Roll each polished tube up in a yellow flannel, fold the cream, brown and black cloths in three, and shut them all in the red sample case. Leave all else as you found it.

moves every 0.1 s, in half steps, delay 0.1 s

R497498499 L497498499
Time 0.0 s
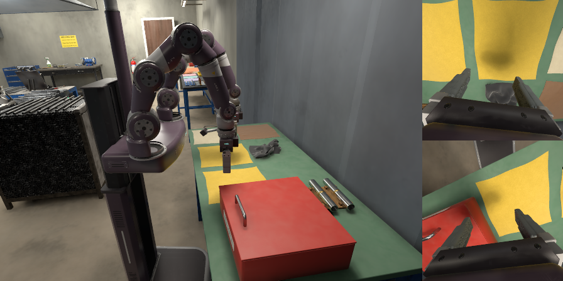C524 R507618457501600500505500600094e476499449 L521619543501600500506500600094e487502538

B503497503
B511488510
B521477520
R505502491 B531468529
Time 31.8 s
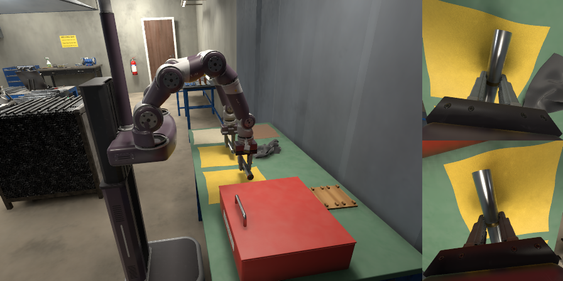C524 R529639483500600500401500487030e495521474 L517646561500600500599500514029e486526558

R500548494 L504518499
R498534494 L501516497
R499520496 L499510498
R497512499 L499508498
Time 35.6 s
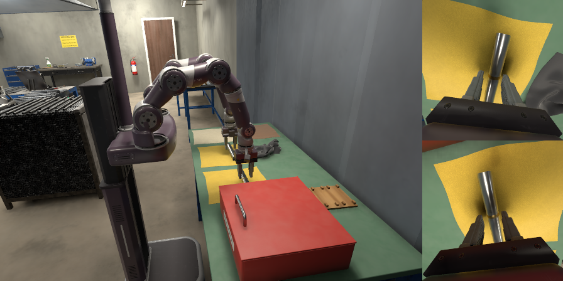C524 R529647482501600500401501486040e499528474 L518647561500600500599500514040e487528557

R499476498 L497476499
hold
hold
R498500501
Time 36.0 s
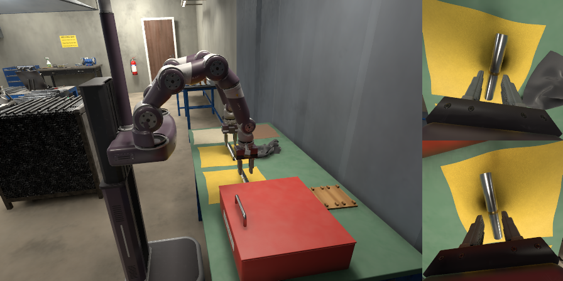C524 R529643481501600500401501486040e497524474 L518643561500600500599500514040e485524557

hold
hold
R501494497 L513490478
R507488497 L525484455
R511486496 L532480444
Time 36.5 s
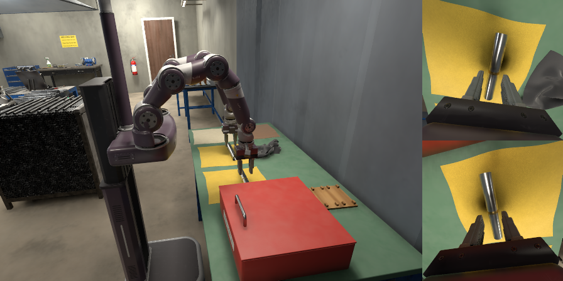C524 R530642482500600500401500486040e497524474 L519642559500600499599500514040e486524556

R511488496 L531482442
R517494493 L528490441
R523500489 L528496439
R527502487 L529500439
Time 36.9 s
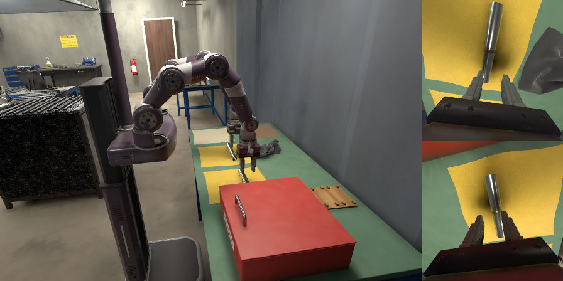C524 R533640480500600500401500487040e497524473 L526639547500600500599500514040e487525548

R527502487 L529502437
R525504488 L529502437
R525504488 L527502438
R525502488 L527500438
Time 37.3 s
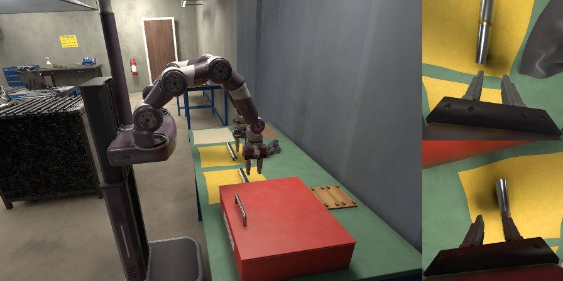C524 R539641478500600500401500487040e500527471 L533640534500600500599500514040e489529540

R525502488 L527500438499500498500
R525502488 L529500437
R526504490 L527504438
R518512491 L523516439
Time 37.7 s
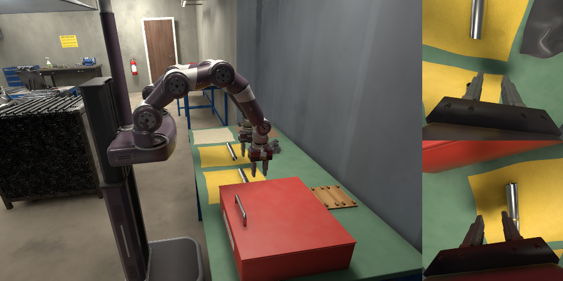C524 R544642475500600500401500486040e502530469 L539640521500600500599500514040e491534533

R510518494 L517528439
R509520494 L514532438
R505522496 L512534444
R504524499 L507532465
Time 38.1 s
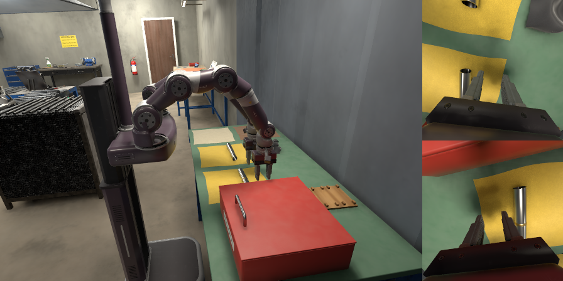C524 R548646473500600500401500487040e505534468 L543645507500600500599500514040e492544525

R500526500 L502530488499500498500
R498526501 L498528501
R496526501 L497528503
R496520501 L496520501
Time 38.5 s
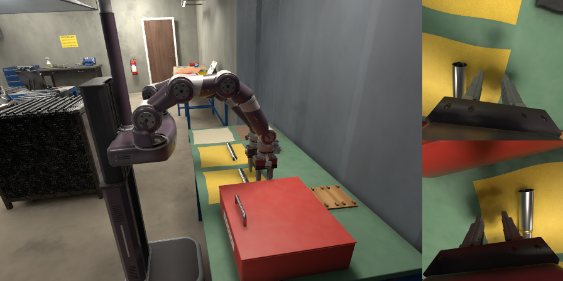C524 R549652472500600500401500487040e506539468 L545652503500600500599500513040e493552522

R498512501 L496512501
R498508501 L496508501
R496508501 L497508503
hold
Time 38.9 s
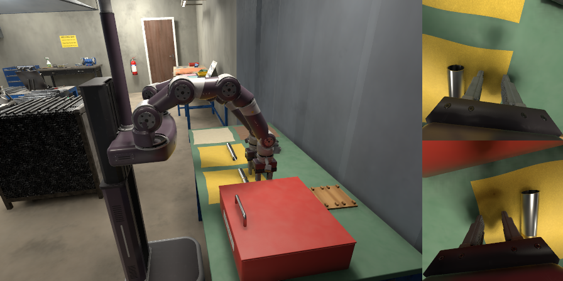C524 R549656472500600500401500487040e507542468 L545655503500600500599500513040e493555522

L496506501
hold
hold
R494500500501500502497 L494506502501500502497
R491500499 L490506502
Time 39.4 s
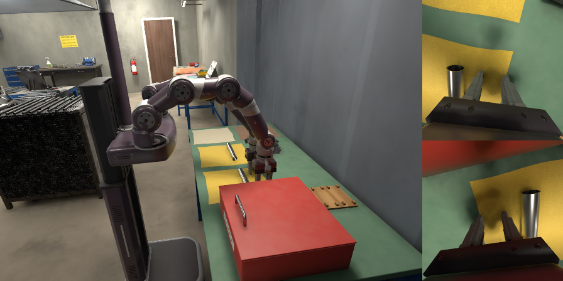C524 R548656473501600500401501487040e507542468 L545656503501600500599499513040e493555522

R489500500500500500497 L486504501501500502497
R487502499 L483504500
R485500500500500500497 L483504500501500502497
R485500500 L485504500
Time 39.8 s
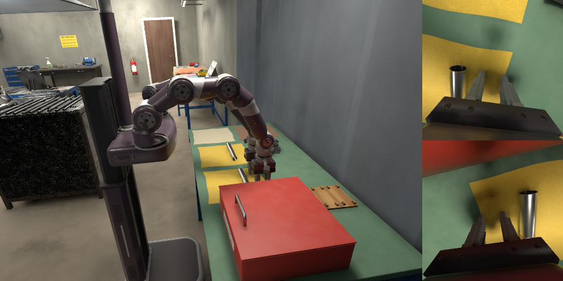C524 R547656472501600500401501487034e507541468 L543656502501600500599499513034e493554522

R487500499501500502497 L486504501501500502497
R488500498 L486504501
R488500498498500501497 L486504501500500500497
R487500499 L486504501
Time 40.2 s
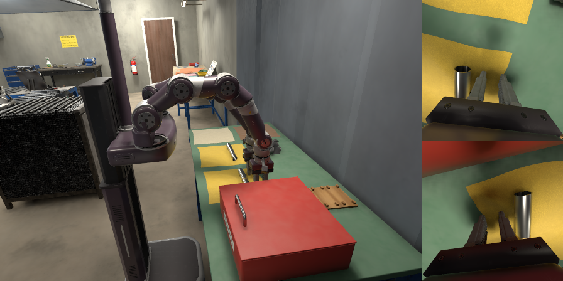C524 R545656472501600501401501486028e506540467 L541656502501600500599499513029e492553521

R489500500500500500497 L488504503501500502497
hold
R498500501501500502497 L494504502501500502497
hold
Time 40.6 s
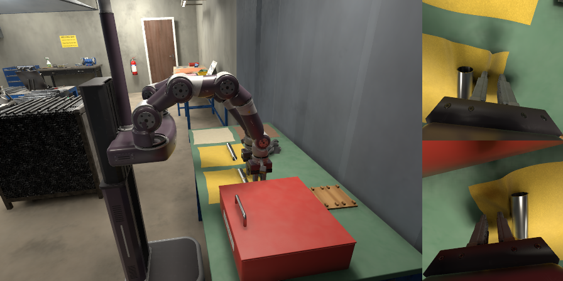C524 R544656472501600500401501487023e506540467 L540656502501600500599499513024e492552521

R496500501500500500497 L495504504500500500497
hold
R496500501498500501497 L494504502501500502497
R498500501
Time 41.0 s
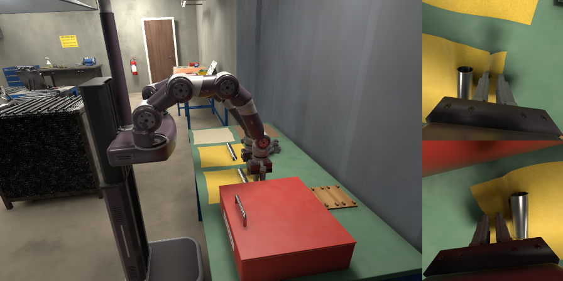C524 R543656472501600500401501487017e506540467 L540656502501600500599499513019e492551521

R498500501500500500497 L495504504501500502497
hold
R497500499500500500497 L495504504500500500497
hold
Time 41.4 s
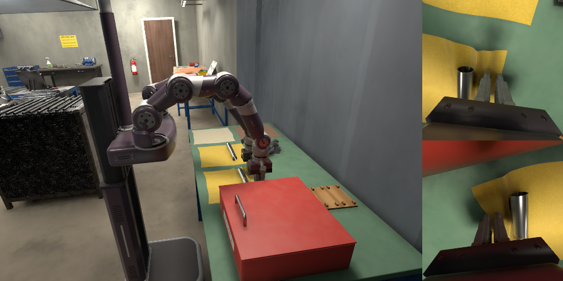C524 R544656472501600500401501487012e506540468 L540656502501600500599499513014e492551521

R498500501500500500497 L494504502501500502497
hold
L497504503501500502497
L497504503
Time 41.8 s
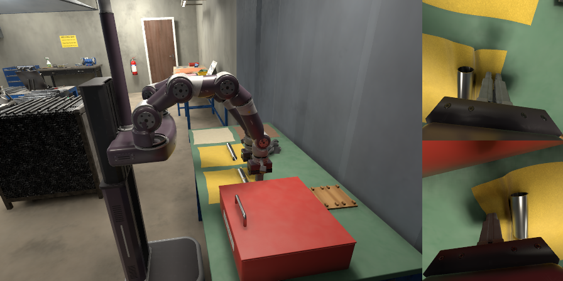C524 R544656472501600500401501487000e506540468 L540656502501600500599499513008e492551521

L497504503500500500497
R498500501500500500540 L497504503500500500540
R501500502500500500540 L499504503500500500540
R505500502500500500533 L503504503500500500540
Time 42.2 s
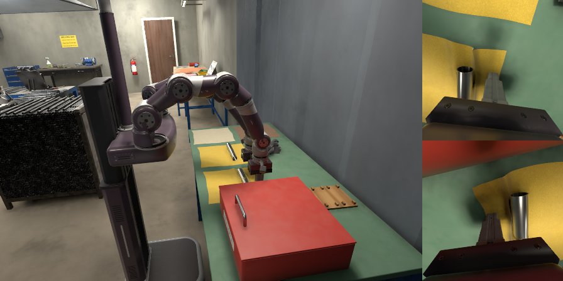C524 R544656472501600500401501487015e506540468 L540656502501600500599499513001e492552521

R508500503 L508504503500500500516
R510500503 L509504505
R510500503 L509504505
R510500503500500500500 L509502505
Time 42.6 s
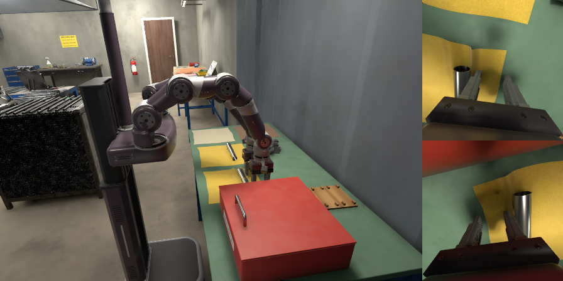C524 R545656472500600500401500487049e507541468 L541656502500600500599500513048e492553521

R510500503 L510502503
R510500503 L508502503
R507500501 L505502502
L503502503
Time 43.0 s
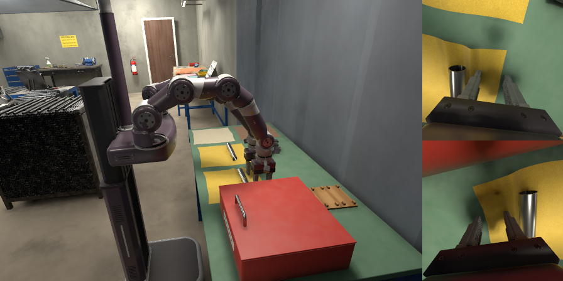C524 R547656472500600500401500487049e507542468 L543656502500600500599500513048e493555522

hold
hold
R498502501499500498497 L498504501502500499497
R498504501 L498506501501500497500
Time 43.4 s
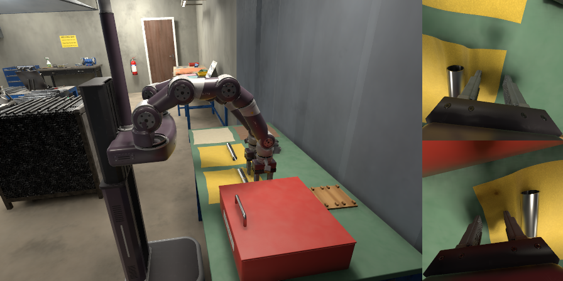C524 R548656472500600500401500487049e507542468 L544656503500600500599500513048e493555522

R498504501501500497497 L499506503499500498497
hold
R498504501500500500497 L499506503502500499497
hold
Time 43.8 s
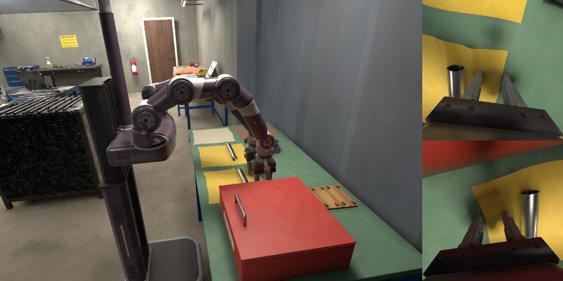C524 R548656472501600500401501487043e507542468 L544656503500600499599500513043e493555522

R498504501500500500497 L499506503501500497497
hold
R498504501501500497497 L499506503500500500497
hold
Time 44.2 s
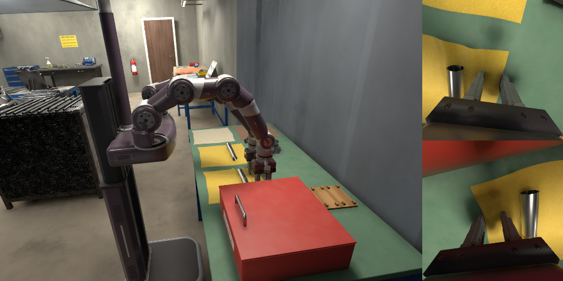C524 R548656472500600500401500487038e507542468 L544656503501600500599499513038e493555522

R501504502500500500497 L499506503501500497497
L499506503501500497500
R498504501500500500497 L498506501500500500497
hold
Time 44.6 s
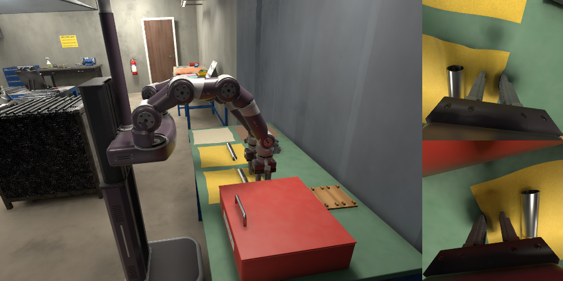C524 R548656472500600500401500487032e507543468 L544656503501600500599499513032e493555522

R498504501501500497497 L499506503502500499497
hold
R498504501500500500497 L499506503499500498497
R498504501500500500500
